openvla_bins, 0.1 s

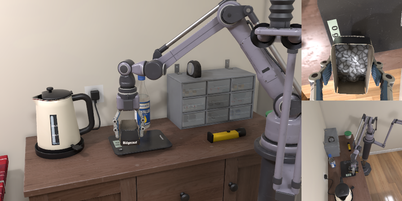R -76 116 1177, 2 95 31, 100 -4 7, 71. Camera 559, -2 -95 -31

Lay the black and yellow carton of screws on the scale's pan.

137 125 142 127 118 125 162
